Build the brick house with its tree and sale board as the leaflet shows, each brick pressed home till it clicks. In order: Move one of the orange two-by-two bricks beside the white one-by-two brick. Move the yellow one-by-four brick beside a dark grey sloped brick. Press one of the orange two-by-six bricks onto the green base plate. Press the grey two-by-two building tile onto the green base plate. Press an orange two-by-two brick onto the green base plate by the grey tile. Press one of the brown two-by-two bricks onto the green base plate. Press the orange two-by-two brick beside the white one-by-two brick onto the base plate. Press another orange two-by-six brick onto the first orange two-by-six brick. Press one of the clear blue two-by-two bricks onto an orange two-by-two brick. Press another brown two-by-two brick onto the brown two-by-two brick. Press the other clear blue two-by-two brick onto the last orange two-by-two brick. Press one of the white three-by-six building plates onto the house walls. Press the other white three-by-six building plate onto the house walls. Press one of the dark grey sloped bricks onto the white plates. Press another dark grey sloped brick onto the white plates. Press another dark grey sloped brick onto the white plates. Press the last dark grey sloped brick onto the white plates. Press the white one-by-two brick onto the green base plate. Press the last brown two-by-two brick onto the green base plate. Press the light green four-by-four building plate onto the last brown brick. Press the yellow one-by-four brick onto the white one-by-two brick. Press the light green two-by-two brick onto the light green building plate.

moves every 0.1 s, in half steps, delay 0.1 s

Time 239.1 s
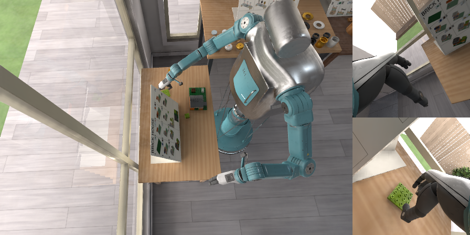C568 R467825436499600500407500464035t515512611i515581612m507544574e548752478 L549762271500600500596500527096t515512623i521394624m504394625e639738285

R504506491499500498500
R507514486
R505520488
R503522495
R500520500
R500518500
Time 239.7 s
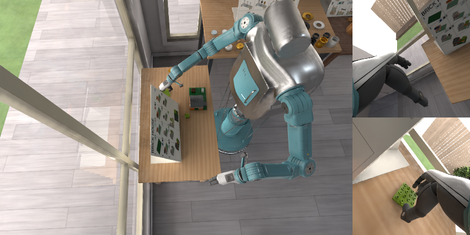C568 R468829434500600500407500464035t515512611i515581612m507544574e548753475 L549762271500600500596500527096t515512623i521394624m504394625e639738285

R500512500
R500508500i500501501
hold
Ri500502502
Ri500498497
Ri501496497
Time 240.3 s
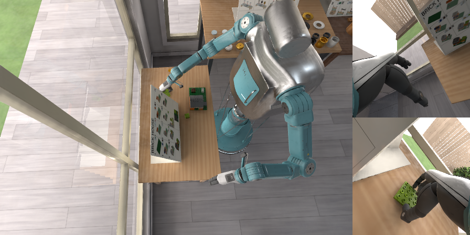C568 R467831434499600500407499464035t515512611i515580611m507544574e548753474 L549762271500600500596500527096t515512623i521394624m504394625e639738285

Ri501496497
Ri501496499
Rt500503500i500499500
Rt500505499i500497499m500500498
R502502499m500500497
R502498499m500500497
